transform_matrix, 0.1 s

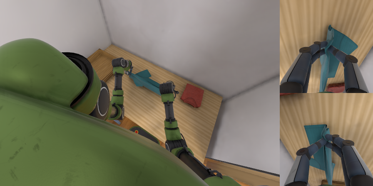R 517 56 137, 14 0 -99, -99 1 -14, 0, tips 0 -8 144, 12 5 146, -12 3 145. L 520 435 138, 14 0 -99, 99 -1 14, 0, tips 0 12 145, 12 -5 147, -12 -5 146. Base. Camera 86 36 857, 38 25 -89, 55 -84 0
right matrix: -0.009 -0.990 0.137 0.517 -1.000 0.009 -0.001 0.056 0.000 -0.137 -0.991 0.137; gripper: 0.000; thumb: 0.000 -0.008 0.144; index: 0.012 0.005 0.146; middle: -0.012 0.003 0.145
left matrix: 0.005 0.990 0.139 0.520 1.000 -0.006 0.003 0.435 0.004 0.139 -0.990 0.138; gripper: 0.000; thumb: 0.000 0.012 0.145; index: 0.012 -0.005 0.147; middle: -0.012 -0.005 0.146
base: 0.000 0.000 0.000

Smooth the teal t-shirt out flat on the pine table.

right matrix: -0.009 -0.984 0.179 0.502 -1.000 0.008 -0.006 0.055 0.004 -0.179 -0.984 0.124; thumb: 0.000 0.013 0.132; index: 0.012 -0.013 0.137; middle: -0.012 -0.012 0.137
left matrix: 0.005 0.984 0.180 0.505 1.000 -0.005 -0.002 0.436 -0.001 0.180 -0.984 0.123; thumb: 0.000 -0.012 0.133; index: 0.012 0.015 0.137; middle: -0.012 0.012 0.137
